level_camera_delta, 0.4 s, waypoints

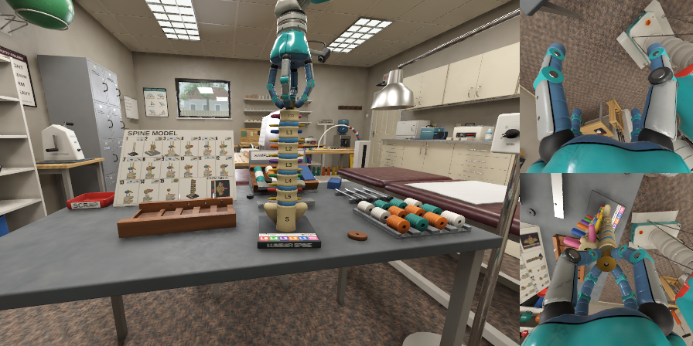R 63 -68 440, 0 100 0, -36 0 -93, 22, tips 0 -18 123, 18 0 123, 0 17 123, -17 0 123. L -358 -61 43, 0 100 0, 89 0 45, 126, tips 0 73 123, 73 0 123, 0 -73 123, -73 0 123. Base. Head -27 11. Camera 246, 0 19 98, 100 0 0

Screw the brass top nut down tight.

R502499501500605499485t500515492i478499488m501479489r521499488 L500500500500500500500 B500500500 E500501
